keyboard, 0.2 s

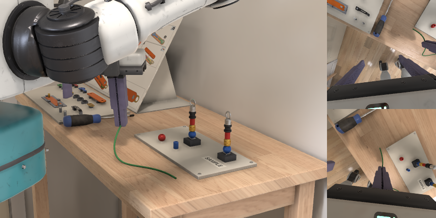R -98 378 1202, 6 99 11, 98 -4 -18, 2. L -287 321 1266, 0 100 0, 89 0 -45, 128. Base. Camera 448, 0 28 96, 100 0 0

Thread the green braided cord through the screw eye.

R> d24 r12 s16 i3 e14 l1 x2
